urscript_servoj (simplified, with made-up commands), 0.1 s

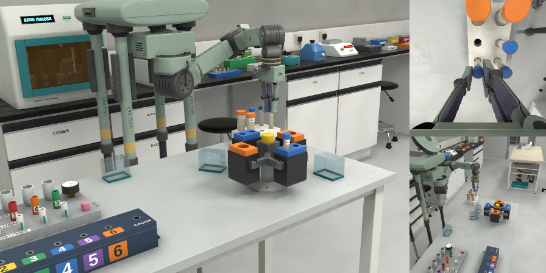R joints -107 106 70 126 65 96 67, 495 226 926, 0 0 -100, -100 0 0, 18. Torso joints 591. Base. Camera 1645 -842 1302, -79 54 -29, 57 82 -4
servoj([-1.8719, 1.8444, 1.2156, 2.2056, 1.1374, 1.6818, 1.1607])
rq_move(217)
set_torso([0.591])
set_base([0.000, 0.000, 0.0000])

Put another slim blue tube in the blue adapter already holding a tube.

servoj([-1.8716, 1.8521, 1.2011, 2.1963, 1.1235, 1.6912, 1.1632])
rq_move(238)
set_base([0.000, 0.000, 0.0002])
